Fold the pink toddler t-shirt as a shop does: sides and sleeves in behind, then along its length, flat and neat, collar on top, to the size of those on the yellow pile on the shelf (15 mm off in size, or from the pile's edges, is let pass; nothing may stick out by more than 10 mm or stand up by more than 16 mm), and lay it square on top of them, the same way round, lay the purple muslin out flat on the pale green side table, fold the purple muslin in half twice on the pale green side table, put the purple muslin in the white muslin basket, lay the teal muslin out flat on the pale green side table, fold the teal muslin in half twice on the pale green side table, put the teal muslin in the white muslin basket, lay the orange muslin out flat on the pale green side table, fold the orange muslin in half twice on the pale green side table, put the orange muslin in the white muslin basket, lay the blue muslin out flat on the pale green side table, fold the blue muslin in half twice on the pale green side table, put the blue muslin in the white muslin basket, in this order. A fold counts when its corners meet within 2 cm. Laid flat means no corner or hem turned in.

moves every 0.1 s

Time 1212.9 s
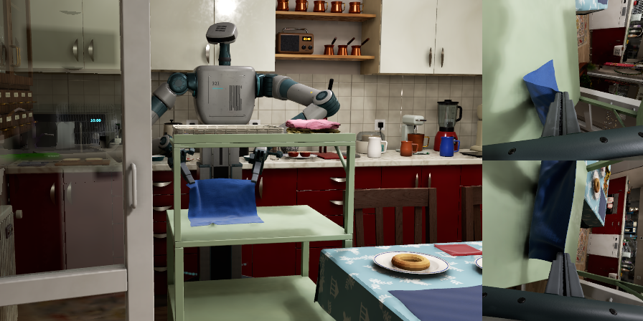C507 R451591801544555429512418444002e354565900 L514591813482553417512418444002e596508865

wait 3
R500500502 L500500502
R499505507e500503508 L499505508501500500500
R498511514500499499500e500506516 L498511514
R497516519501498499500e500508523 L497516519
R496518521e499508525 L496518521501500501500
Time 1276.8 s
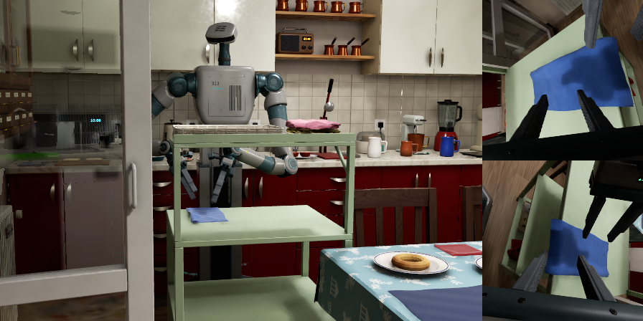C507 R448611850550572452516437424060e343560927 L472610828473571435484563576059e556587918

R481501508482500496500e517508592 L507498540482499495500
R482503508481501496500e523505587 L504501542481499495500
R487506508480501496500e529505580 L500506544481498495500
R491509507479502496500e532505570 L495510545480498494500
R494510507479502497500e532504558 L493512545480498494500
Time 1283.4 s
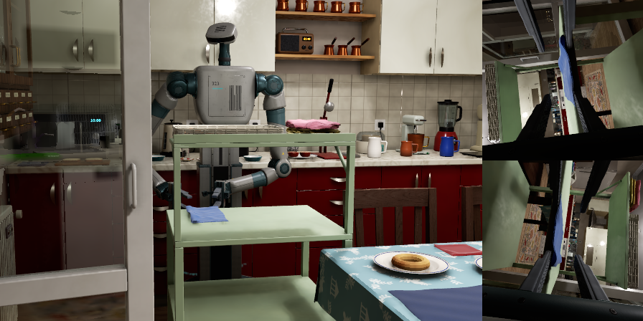C507 R444620845554507416501400493040e359571955 L471620851488507401498600507040e551593956

R501505498500500500492 L502506495500499500492
R501505498 L502506495
hold
hold
R501500500
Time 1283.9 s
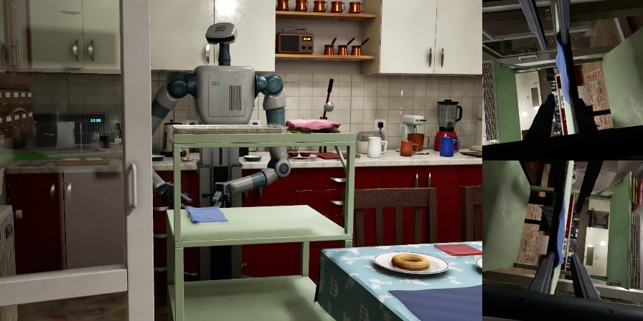C507 R444622844554506416501400493032e360572953 L471622849489507401498600507032e550594955

hold
hold
R500502501500500500492 L501502501500500500492
R500505501 L501505501
R500505501499500501492 L501505501500500500492
R501502501 L500503501499500500492
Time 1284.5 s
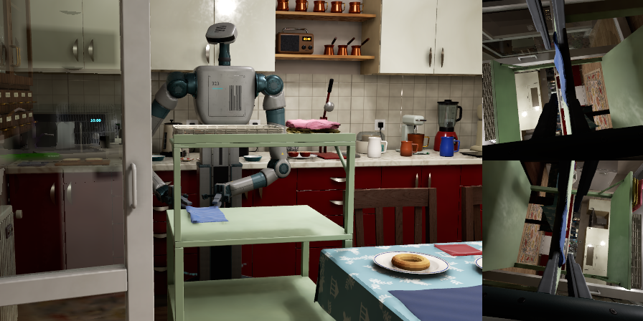C507 R444624844554506416501400493016e360572953 L472624849489507401498600507016e550594954

R501500501500500501493 L500500501499500500492
R501500501500500500500 L500500501500500500493
R501500501500500500497 L501499501500500500495
L501499501500500500497
R501499501500500500497 L501499501500500500497
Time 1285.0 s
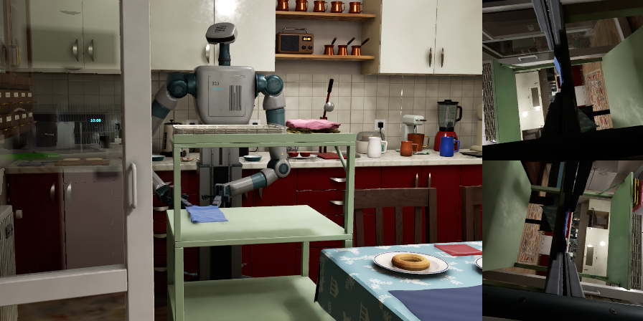C507 R444624844554506416502400494002e360572953 L471624849489506401499600506002e550594954

hold
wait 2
R500494501504500501500 L501494502504500500500
R500489502508500502500 L501489503508500501500
R500484502511500502500 L501484504511501502500
R501481502512500502500 L501482504512501503500
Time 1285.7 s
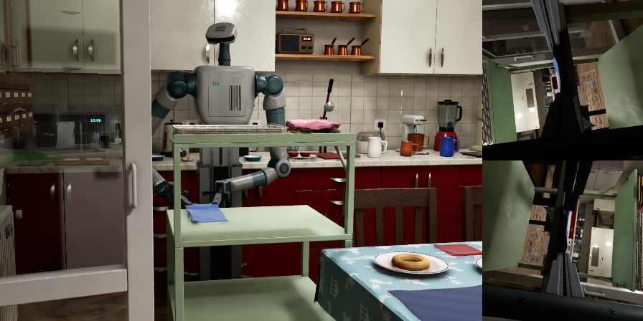C507 R444621844554513417503401487002e360571957 L471621850489513401498599514002e551594957

R502478499514500503500 L501479500514500504500e503499506
R503474496517499504500 L502474495517499504500
R503470493520499504500e558518539 L502471492519499504500
R502469493521500504500e562523524 L502469492521500505500
R501470493522501505500e555525504 L502469491522500505500
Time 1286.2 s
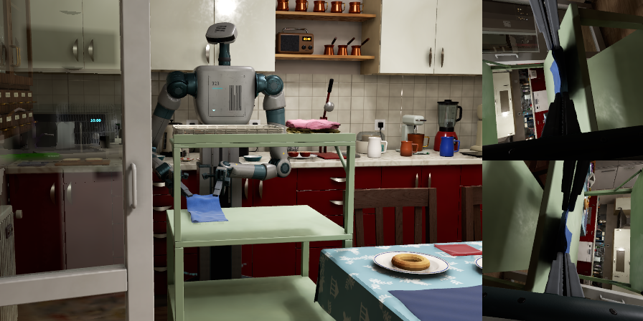C507 R445611842554534423507407464002e376575971 L472612848489535407493593536002e551593957

R500470492523501506500e543526482 L502468491523501505500
R500471492523501506500e528525464 L501470492523501505500
R500473494522500505500e515523451 L500472494522501505500
R500475495521500505500e506520442 L500474496521500504500
R501475496521500504500 L500474497520500504500
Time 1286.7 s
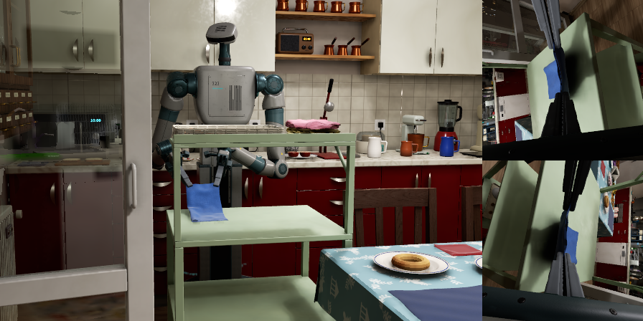C507 R445600839550559437513423437002e388584959 L473600844485561422487577563002e545594943

R501475497521500505500e490511424 L501474497520500504500
R502475497521500505500e486506417 L501474497520500504500
R501475497521499505500e488502413 L501474496520500504500
R502475497520499504500e488495412 L501474496520500504500
R501475497520499504500e484488410 L501474496520500504500e473484449
